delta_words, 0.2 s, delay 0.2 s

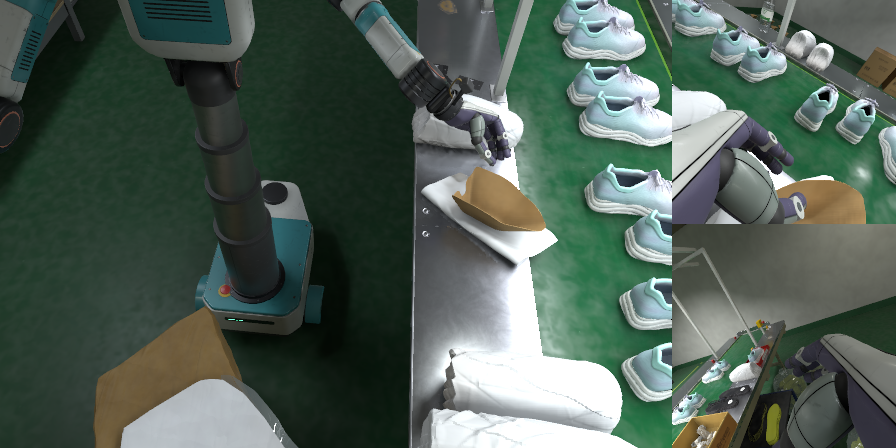R -422 430 310, 85 46 -27, -28 -4 -96, 93, tips 15 -10 122, 21 103 119, 4 105 123, -13 105 119, -28 101 98. L 335 779 762, 41 59 -70, -74 -23 -63, 30, tips 15 -25 122, 21 -71 123, 4 -71 123, -13 -71 119, -28 -73 108. Camera 919, 0 80 60, 100 0 0

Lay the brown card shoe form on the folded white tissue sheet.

R right 0 L left 50 up 36 near 24 tipaway 0 open 10t500507500i500494500m500494500r500494500l500494499
